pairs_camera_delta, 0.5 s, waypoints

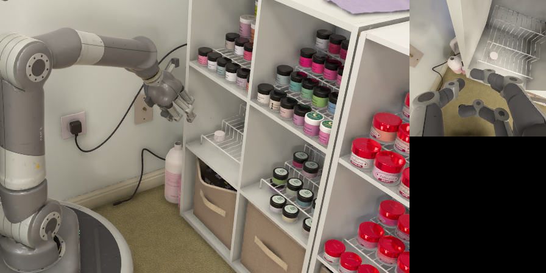R -80 -70 1626, 36 53 77, 78 28 -56, 56, tips 0 -40 176, 30 -6 165, 0 39 178, -30 -23 136. Camera 1247, 6 -86 -51

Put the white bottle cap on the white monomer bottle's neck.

position x=+58 y=+53 z=+12 rotation rx=+4.9 ry=-5.6 rz=+0.2 grip=+1 thumb thumb_x=+0 thumb_y=+0 thumb_z=+0 index index_x=+0 index_y=+1 index_z=+1 middle middle_x=+0 middle_y=+0 middle_z=+0 ring ring_x=+0 ring_y=+0 ring_z=+1
